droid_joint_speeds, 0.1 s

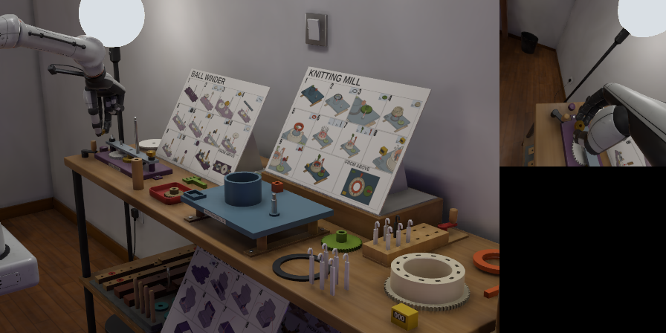R joints -25 3 104 10 48 -51, 547 307 103, -1 -1 -100, 64 77 -1, 18, tips 22 48 175, 33 88 178, 9 87 177, -14 60 80, -31 59 72. Torso joints 289. Base. Camera -296 -1737 638, 54 79 -30, 82 -57 -2

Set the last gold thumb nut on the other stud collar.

[0.01, 0.36, -0.43, -0.05, 0.09, 0.01, 0.97, 0.000, 0.000, 0.000, 0.000, 0.000, 0.000, 0.000, 0.000, 0.000, 0.000, 0.000, 0.000, 0.000, 0.000, 0.000, 0.000, 0.000, 0.000, 0.00]
